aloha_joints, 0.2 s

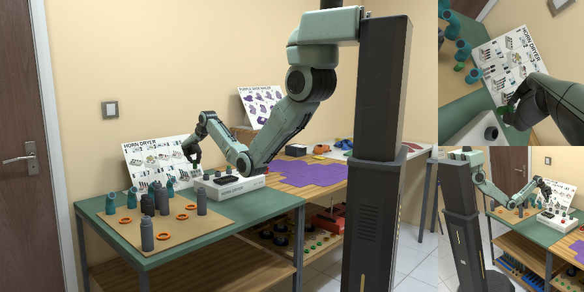R joints 24 37 84 1 -79 -33, 742 -290 178, 2 -34 -94, 100 5 0, 5, tips 19 39 148, 21 74 150, 8 53 76, -13 51 67. Torso joints 609. Base. Camera -232 968 584, 54 -82 -21, -84 -55 -2
[0.415, 0.637, 1.469, 0.026, -1.385, -0.576, 0.05, 0.019, 0.039, 0.148, 0.021, 0.074, 0.150, 0.008, 0.053, 0.076, -0.013, 0.051, 0.067, 0.609, 0.000, 0.000, 0.000]

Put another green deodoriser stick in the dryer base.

[0.503, 0.637, 1.451, 0.081, -1.371, -0.653, 0.00, 0.021, 0.057, 0.143, 0.024, 0.056, 0.144, 0.008, 0.053, 0.076, -0.013, 0.050, 0.068, 0.609, 0.000, 0.000, 0.000]
